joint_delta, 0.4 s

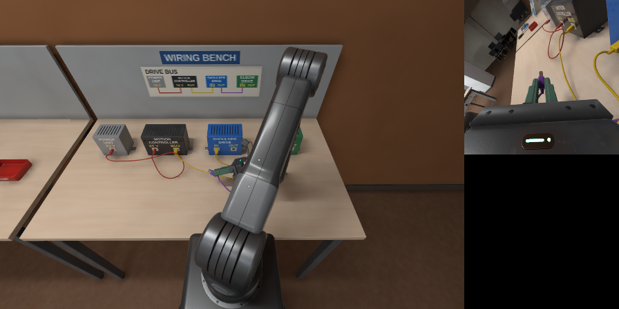R joints 26 68 110 -117 -71 37, 432 61 91, -1 94 -34, 82 -18 -54, 12. Torso joints 537. Base. Head 0 48. Camera -89 -1 777, 67 0 -74, 0 -100 0

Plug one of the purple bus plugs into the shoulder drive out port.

R537519495547442609489 B500500500
